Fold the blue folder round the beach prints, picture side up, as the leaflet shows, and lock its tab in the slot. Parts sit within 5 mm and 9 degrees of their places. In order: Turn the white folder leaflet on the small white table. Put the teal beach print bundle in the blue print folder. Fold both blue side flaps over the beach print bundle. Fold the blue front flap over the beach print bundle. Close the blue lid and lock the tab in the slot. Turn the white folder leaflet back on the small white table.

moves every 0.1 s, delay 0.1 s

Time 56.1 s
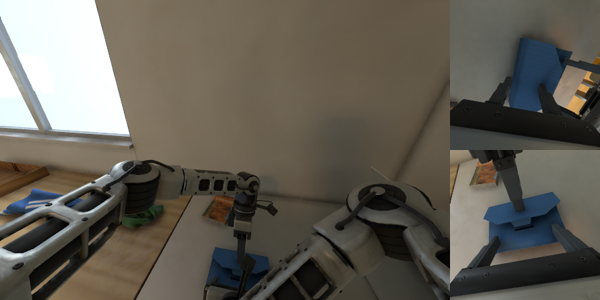C524 R511623305512573567598500482108e563546290 L515623324493593465483464408055e459549311

hold
L501502503502500500497
L501502504
L501503504499500500500
L500504503
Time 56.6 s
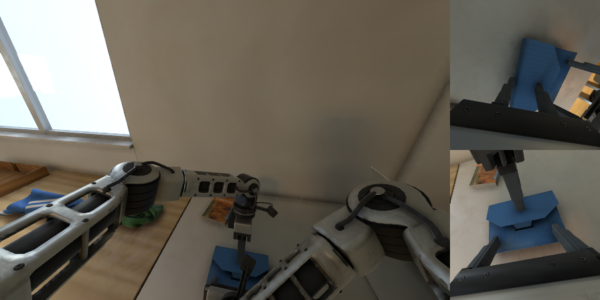C524 R511623305513573567598500482108e563546290 L515624325493594468482467407043e459549311

L500504501499500500500
L500503501
hold
hold
hold
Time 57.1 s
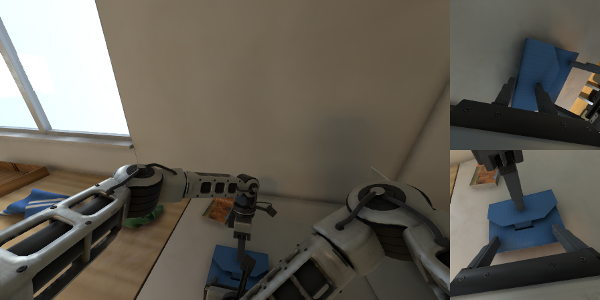C524 R511623305513573567598500482108e563546290 L515625326493594466483465408043e460551311

hold
L500501499503499500495
L500500497506499499500
L499500496506500498500
L499500496504500499500
L499501497503500500500
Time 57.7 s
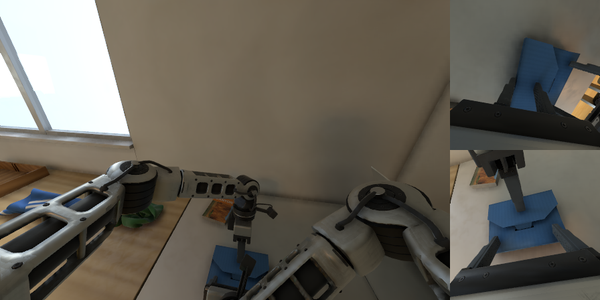C524 R511623305513573567598500482108e563546290 L515625325495596472483471406038e456549312

L500501498
L500502499501500499500
L500503499
hold
hold
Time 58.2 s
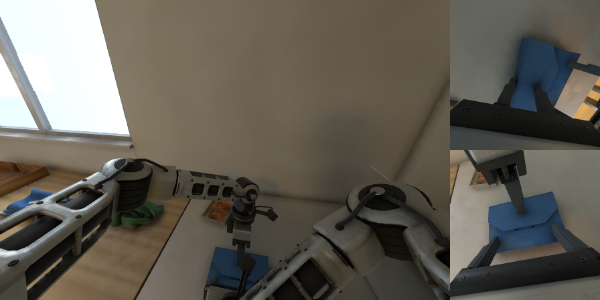C524 R511623305513573567598500482108e563546290 L515625324496597475482475405038e455548312

hold
R501496496 L498489502
R502485494 L494476505500500501521
R505475494e508480501 L487467506
R508472494499500500495 L480466506500500500537
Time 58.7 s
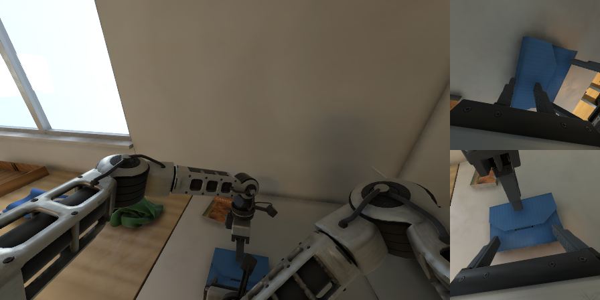C524 R512619303512574566598500482108e565542290 L513618324495597475483475405057e451543312

R510470494 L474464507
R512468495500500500497 L472463507499500500521
R513467495 L471462508
R512469495 L473464507
R508482497 L483478504
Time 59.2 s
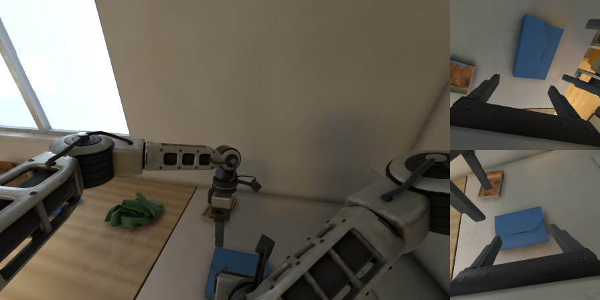C524 R518601300512574566598500482100e574530288 L499598329496597475483475405100e436532311

R503495499
hold
L500501500
hold
hold
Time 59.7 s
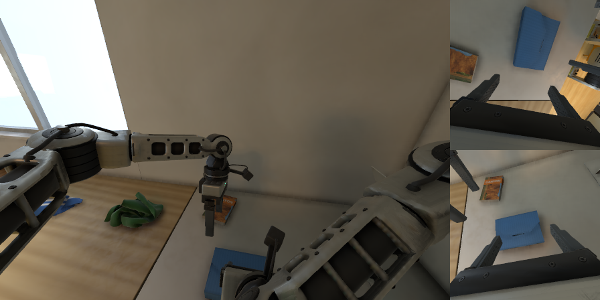C524 R520598300512574566598500482100e575529288 L496594329495597475483474405100e435531310

R522489502496500499500e526484490
R544477505492501499497e556472476
R553473505490501499500e567472464
R553474505490501499500e563478456
R551473505490501499500e556483451
